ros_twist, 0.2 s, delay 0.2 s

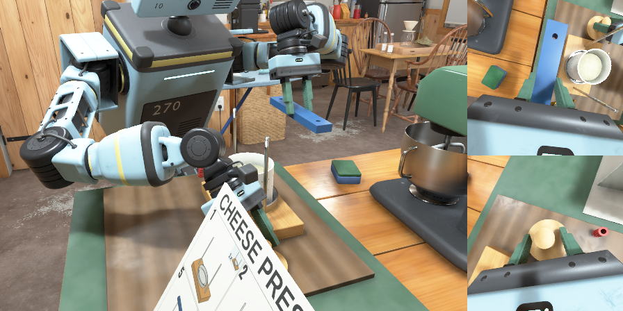R 702 -202 60, 60 14 -79, 22 -97 -1, 56. L 535 67 226, 35 -12 -93, -34 -94 0, 37. Base. Camera 1060 -555 476, -71 57 -42, 63 78 0

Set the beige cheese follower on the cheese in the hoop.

right_twist: {linear: {x: -0.001, y: 0.001, z: -0.002}, angular: {x: 0.00, y: 0.00, z: 0.00}}
right_gripper: {position: 0.000}
left_twist: {linear: {x: 0.000, y: 0.000, z: 0.000}, angular: {x: 0.00, y: 0.00, z: 0.00}}
left_gripper: {position: 0.027}
cmd_vel: {linear: {x: 0.000, y: 0.000}, angular: {z: 0.00}}
